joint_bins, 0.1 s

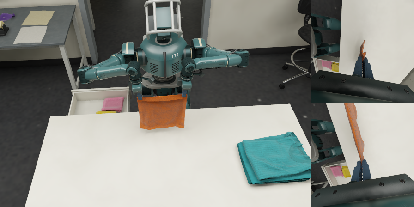R joints 104 46 -74 116 -67 104 -14, 359 -152 1109, -1 8 -100, 100 -1 -1, 4. L joints 117 36 -90 113 -62 91 -12, 359 89 1109, 0 -9 -100, 100 -1 0, 4. Torso joints 380. Base. Camera 1572 -74 2281, -70 0 -71, 4 100 -4

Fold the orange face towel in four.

128 128 128 128 128 128 128 4 128 128 128 128 128 128 128 6 128 128 128 128
